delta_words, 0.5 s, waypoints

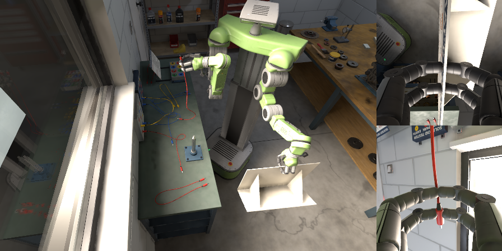R -48 709 1045, -89 27 36, -37 0 -93, 0, tips 18 -7 131, 18 5 130, -18 10 129, -18 -10 129. L 532 1061 545, 0 100 -1, 10 -1 -100, 0, tips 18 13 129, 18 -2 128, -18 -2 129, -18 13 129. Base. Camera 1250, -1 78 63, 100 1 0

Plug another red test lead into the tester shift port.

R left 86 down 148 away 95 tipnear 5 ccw 3 tipright 14t501521481i500469470m500470476r500530477 L up 1 tipaway 0t500489493i500517485m500517485r500482488 B500500500
